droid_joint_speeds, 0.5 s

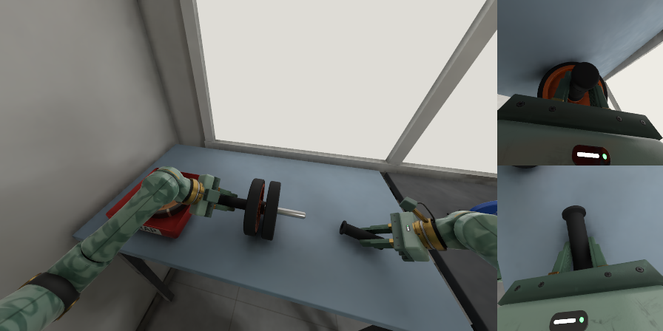R joints 30 60 -25 104 115 -76 -33, 489 -278 31, 24 63 -73, 95 -32 3, 31. L joints 32 36 -23 118 87 -83 -41, 508 128 78, 40 -66 -64, 83 -4 56, 31. Torso joints 268. Base. Head 10 38. Camera 180 15 496, 77 14 -62, 17 -98 0

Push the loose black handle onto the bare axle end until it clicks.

[-0.01, -0.13, 0.03, 0.53, -0.64, 0.22, -0.12, 1.00, 0.00, 0.00, 0.00, 0.00, 0.00, 0.00, 0.00, 1.00, 0.000, 0.000, 0.000, 0.000, 0.00, 0.00]
